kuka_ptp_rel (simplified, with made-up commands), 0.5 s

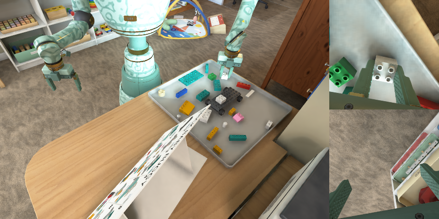R joints 7 -2 11 95 136 122 127, 372 -294 819, 0 0 -100, 0 100 0, 110. L joints -11 75 -36 99 73 -54 28, 227 475 802, 0 0 -100, 20 98 0, 30. Torso joints 442. Base. Camera 1057 169 1440, -67 0 -74, -2 100 1

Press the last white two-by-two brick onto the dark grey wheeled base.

R: PTP_REL {A1 0.03, A2 0.00, A3 0.01, A4 -0.06, A5 0.01, A6 -0.03, A7 0.01}
L: PTP_REL {A1 3.13, A2 2.20, A3 0.77, A4 2.59, A5 4.22, A6 -4.54, A7 -2.08}
L: GRIP(19.4)
